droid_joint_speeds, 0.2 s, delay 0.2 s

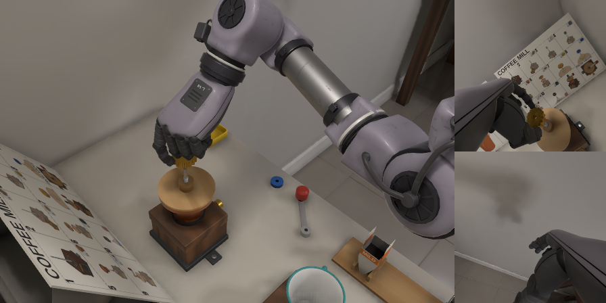R joints -43 117 121 20 -28 99, 487 -386 1169, 0 0 -100, 100 0 0, 96, tips 15 -12 123, 26 105 124, 5 106 125, -16 106 122, -40 102 103. L joints -4 9 103 -28 -105 95, 346 426 987, 0 0 -100, 19 -98 0, 21, tips 15 -22 124, 23 -71 125, 5 -45 62, -12 -43 56, -28 -40 51. Torso joints 725. Base. Camera -80 621 1455, 60 -38 -70, -52 -85 2

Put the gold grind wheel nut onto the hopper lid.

[0.00, 0.00, 0.00, 0.01, 0.00, -0.01, 0.00, 0.000, 0.000, 0.000, 0.000, 0.000, 0.000, 0.000, 0.000, 0.000, 0.000, 0.000, 0.000, 0.000, 0.000, 0.000, -0.01, -0.02, -0.04, -0.01, 0.05, 0.02, 0.94, 0.000, 0.000, 0.000, 0.000, 0.000, 0.000, 0.000, 0.000, 0.000, 0.000, 0.000, 0.000, 0.000, 0.000, 0.000, 0.000, 0.000, 0.000, 0.00]
